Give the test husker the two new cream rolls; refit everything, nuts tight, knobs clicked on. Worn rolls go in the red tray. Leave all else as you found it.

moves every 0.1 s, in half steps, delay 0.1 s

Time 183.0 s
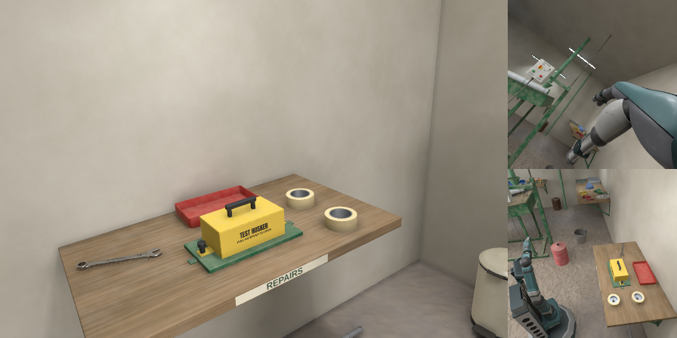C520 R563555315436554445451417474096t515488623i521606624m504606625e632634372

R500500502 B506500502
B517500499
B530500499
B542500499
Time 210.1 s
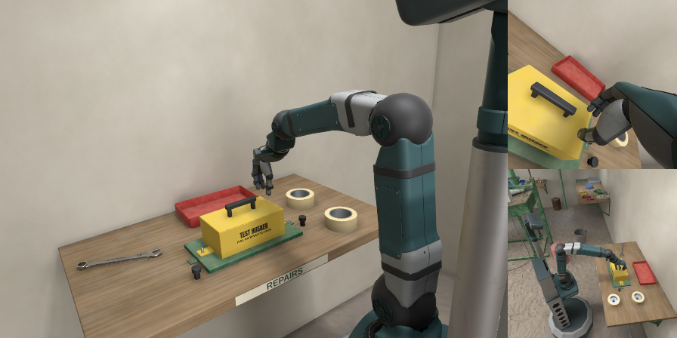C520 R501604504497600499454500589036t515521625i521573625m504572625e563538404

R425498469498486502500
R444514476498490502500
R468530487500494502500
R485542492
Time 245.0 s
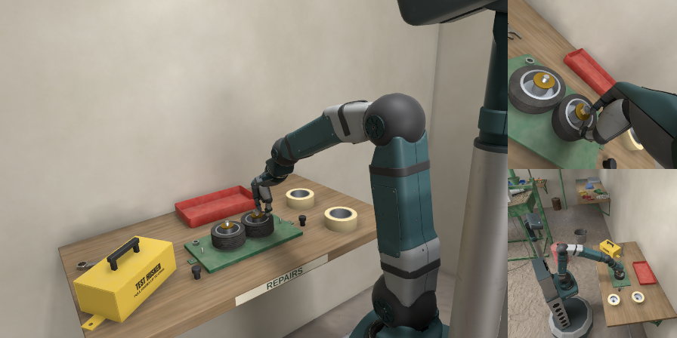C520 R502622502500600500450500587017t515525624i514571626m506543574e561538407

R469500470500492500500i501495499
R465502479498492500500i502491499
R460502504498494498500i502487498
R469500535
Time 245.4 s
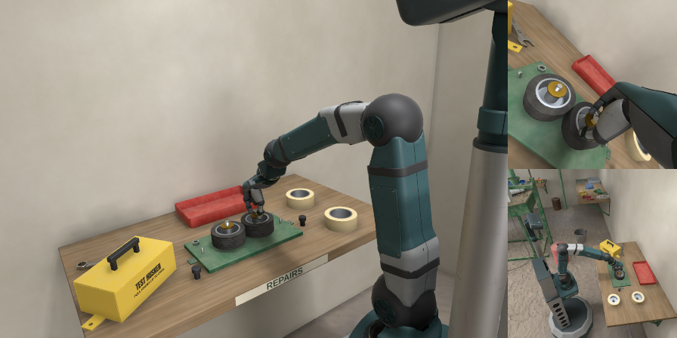C520 R495622499500600500445500584016t515525624i515569625m506543574e560538407

R485500551500504500500i499500500
R509500537500506502500i499502501
R525500517500506500500i499502501
R529498518502506500500i500501500
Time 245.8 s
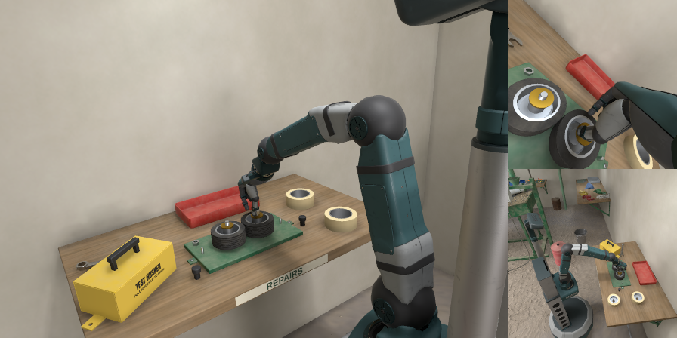C520 R493622507500600500447500585017t519524624i515568625m506543574e556540414

R526500526502508500500t494502500
R531500518500508500500t492507499
R536500499500506500500t495511499
R527500492502504500500
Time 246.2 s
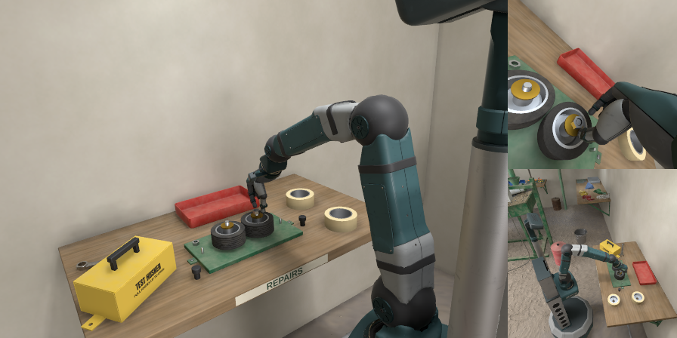C520 R500622510500600499452501588017t514524625i515568625m506543574e557540414

R512500496t501501500
Rt502498500
hold
R501500496
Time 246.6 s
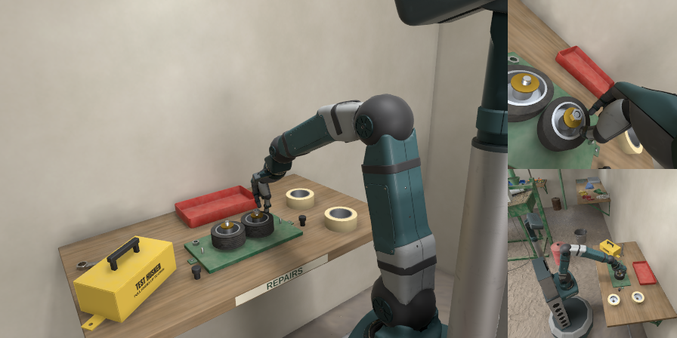C520 R502622509500600500453500588015t514526624i515568625m506543574e558539412

R504500473500498500500
R503498451500496500500
R488498461500494500500
R473500484500492500500
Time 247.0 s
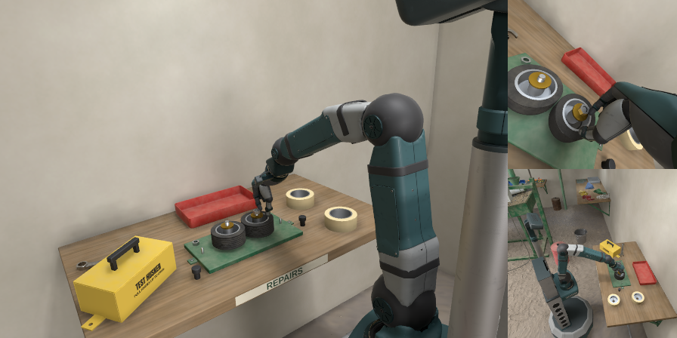C520 R503622502500600501451499587016t515525624i515569625m506543574e561539408

R469502484498492498500
R471502470498492498500i501496500
R467502481500492500500i502491499
R460502504500494500500i502487499
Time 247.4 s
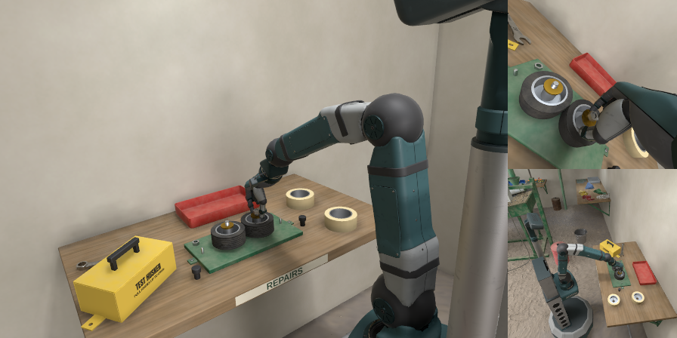C520 R497622499500600500446500584019t515525624i514575626m506543574e560538407

R469500535i500494499
R485500551500504500500i499500500
R508500537500506500500
R525500517500506500500i500502500
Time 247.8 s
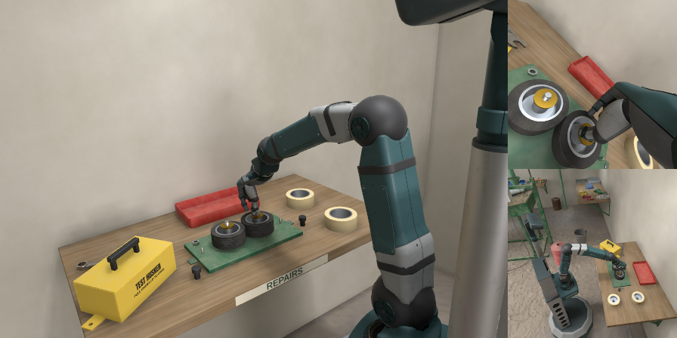C520 R492622506500600500446500584015t516525624i515567625m506543574e556540413

R529498516500508500500
R526500526500508502500t494503499
R531502518502506500500t494507499
R536500495502506500500t498510499
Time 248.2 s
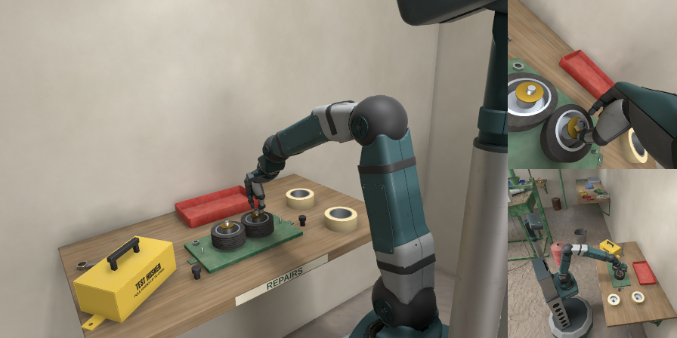C520 R498622510500600500451500587020t514520625i515568625m506543574e557540414

R531498463500502500500t500505499
R514498447500496500500t502500500
R491500463500494500500
R476500485500494500500
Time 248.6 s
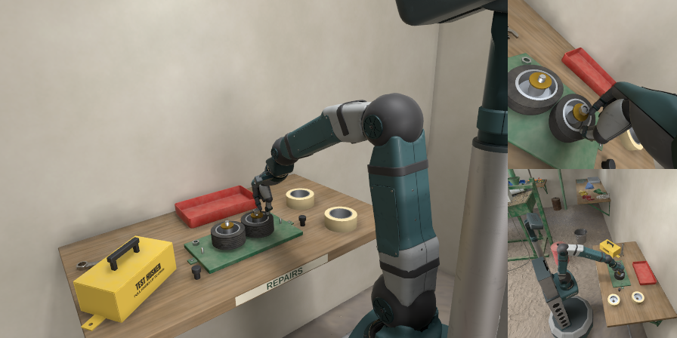C520 R503622502500600501451499587014t514527624i515569625m506543574e561539408

R471502484498492500500
R471502470500492498500i501494499
R469500480500492500500i502490499
R462500506500494500500i501488499
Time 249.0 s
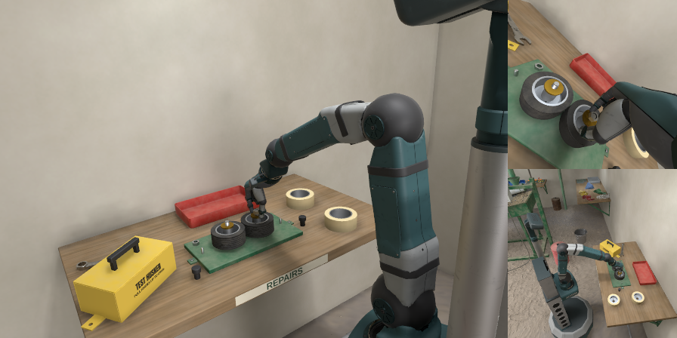C520 R497622499500600501446499584018t515526624i515574626m506543574e560538407

R469500537i500495500
R485502551500504500500i500501500
R509500537500506500500
R525500517500506500500
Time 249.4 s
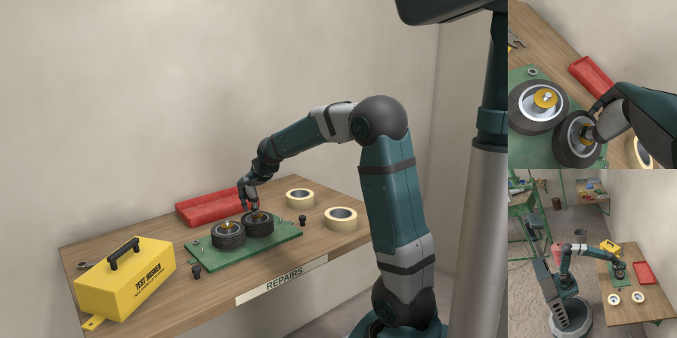C520 R492622506500600500446500584015t517525624i516567625m506543574e556540413

R529498516500508500500t496500500
R526500526500508500500t492501500i499501500
R533500517500506500500t489502500
R542500500502506500500t484506499
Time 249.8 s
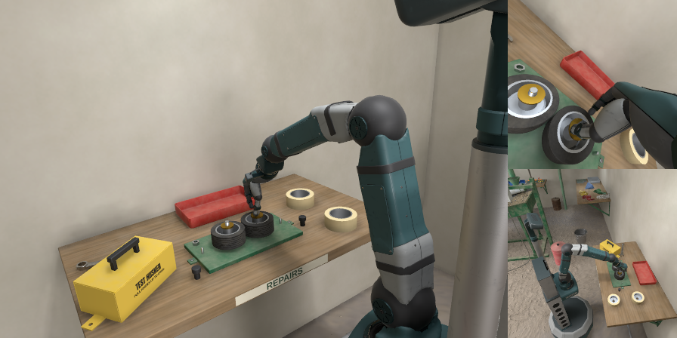C520 R497622509500600499451501587023t530517625i515568625m506543574e556540414

R522498485502500500500t486511498
R490500473500494500500t497504499
R476500477500492500500t501500500
R480500485500494500500t503499500
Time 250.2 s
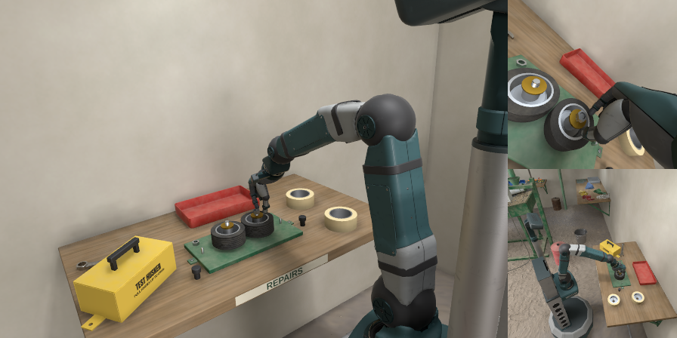C520 R500622506500600500450500587014t512527624i515568625m506543574e559539411

R486500490
R493500495
R498500500
hold
hold
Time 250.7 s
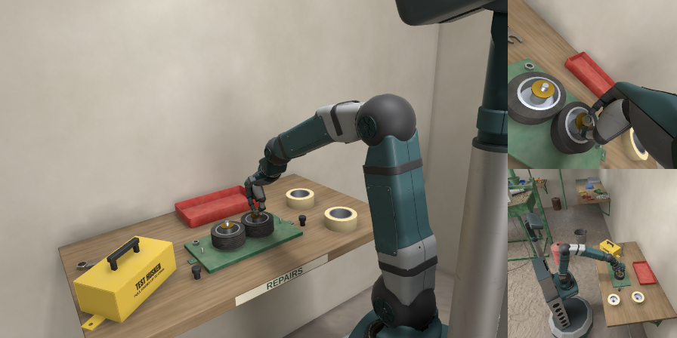C520 R497622504500600500448500586015t514526624i515568625m506543574e559539410

hold
Rt501504500i500496500
hold
Ri500496500
Rt500503500i500496500
Ri500496500
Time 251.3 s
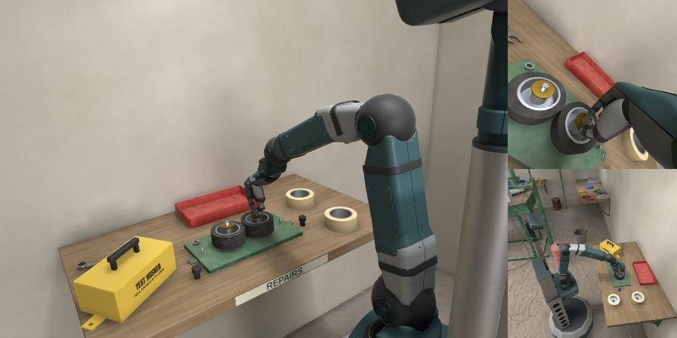C520 R497622504500600500448500586010t515529624i515565625m506543574e558539410

Rt500503500i500497500
Ri500501500
Rt500501500i501496499
Rt501507498i502489497m500500498
Rt501513496i502483495m500500497
R500498500t501515495i502483494m500500497
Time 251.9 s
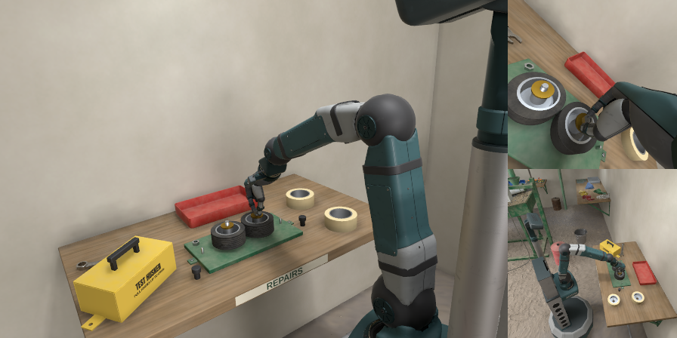C520 R497622504500600500448500586005t515532624i516562625m506544573e558539410

R500496498i503483494m500500497
R502494498t502515495m500500497
R502492500500500498500m500500497
R500490500m500500497
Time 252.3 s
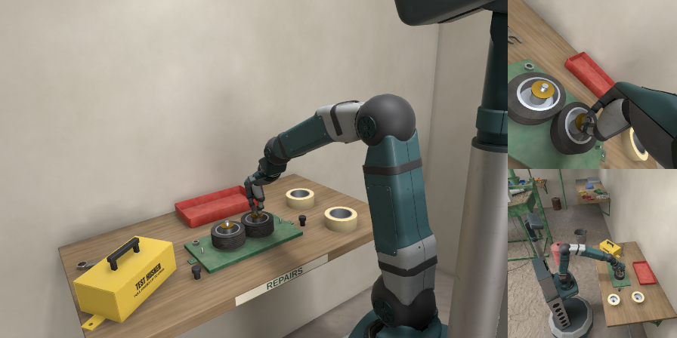C520 R497622504500600500448500586005t515533624i516561625m506544570e559539410

R500488498500500500500
R500490498m500500497
R500488500
R500484500m500500497
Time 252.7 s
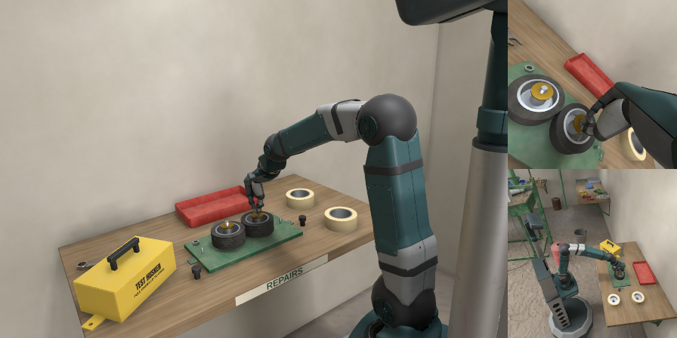C520 R497620504500600500448500586005t516533624i516561625m506544566e559539410

R500480500
R500482500
Rm500501499
hold
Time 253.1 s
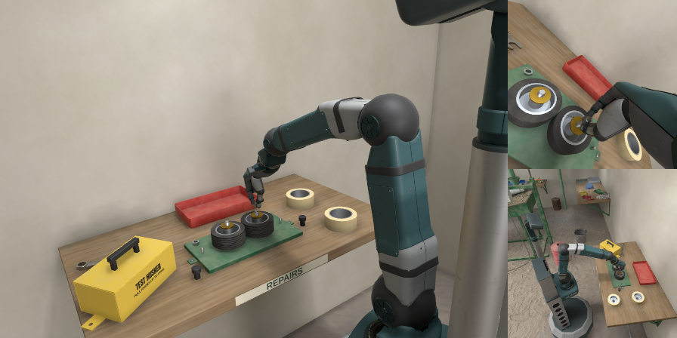C520 R497616504500600500448500586005t516533624i516561625m506544564e559539409

hold
hold
R503492508
R509486519500504500500
R516498538500508500500
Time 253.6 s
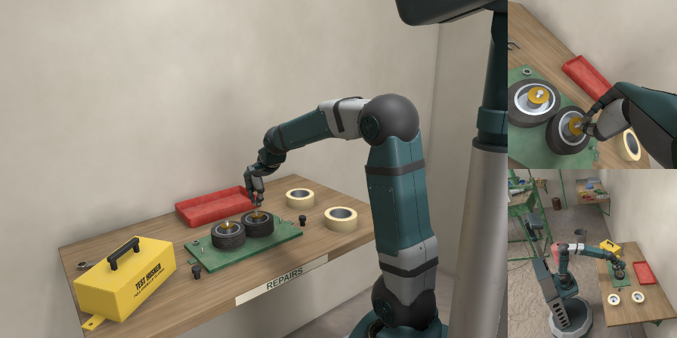C520 R498615505500600500449500586005t516533624i516561625m506545563e559539409

R520516554500510500500
R524538567500510500500
R529554573500512500500
R528566567500510500500
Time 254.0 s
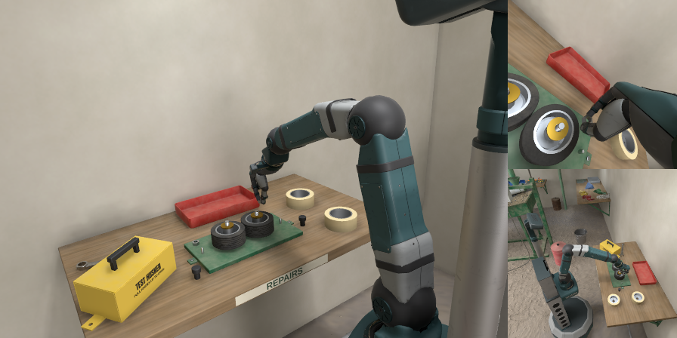C520 R502620517500600499455501589005t516533624i516561625m506545563e557540417

R524570555502508500500
R517562534
R508548515502502500500
R505532505
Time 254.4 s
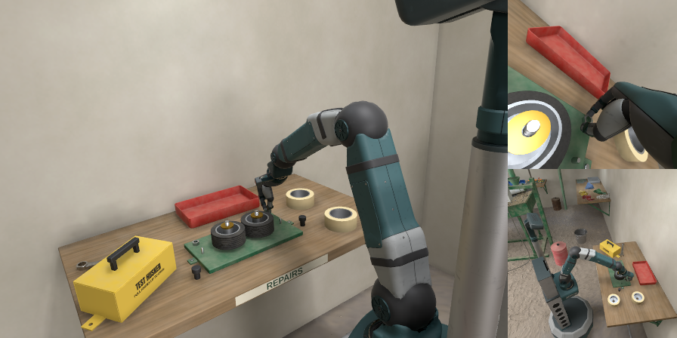C520 R506634527500600500460501591005t516533624i516561625m506545563e553545428

R502520502
R502510500
hold
hold
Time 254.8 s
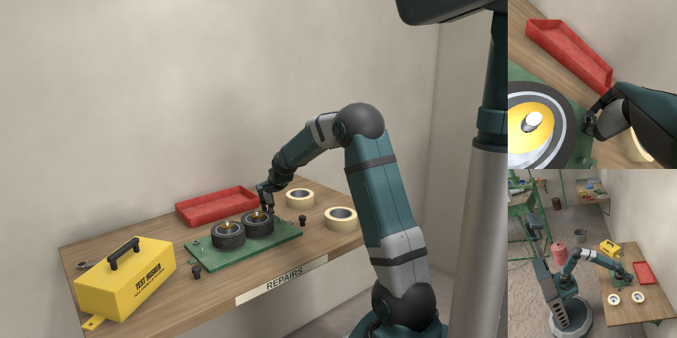C520 R506638528500600500460500592005t516533624i516561625m506545563e552546430

Rt502511497i501487496
R500502500t500504499i500496499
Rt500499500i500501500
R500498500t500497500i501503500
